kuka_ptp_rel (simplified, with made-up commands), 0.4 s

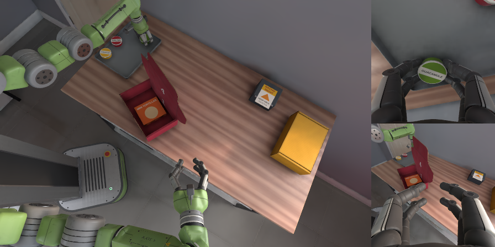R joints 19 30 68 20 120 -140 68, 632 -160 318, 18 85 -49, 98 -15 10, 28, tips 18 -22 146, 18 22 147, -18 22 147, -18 -22 147. L joints 40 48 21 26 36 -106 -72, 574 599 23, 12 6 -99, -42 91 0, 41, tips 19 26 147, 18 -30 147, -18 -32 147, -18 32 147. Torso joints 679. Base. Camera 567 -210 947, 13 28 -95, 97 -21 7

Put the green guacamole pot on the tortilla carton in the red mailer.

R: GRIP(28.1)
L: PTP_REL {A1 0.00, A2 0.04, A3 -0.05, A4 -0.02, A5 -0.01, A6 0.02, A7 -0.01}
L: GRIP(25.4)
L: SET_thumb({thumb_x 0.0, thumb_y 2.0, thumb_z 0.1})
L: SET_index({index_x 0.0, index_y 4.7, index_z 0.2})
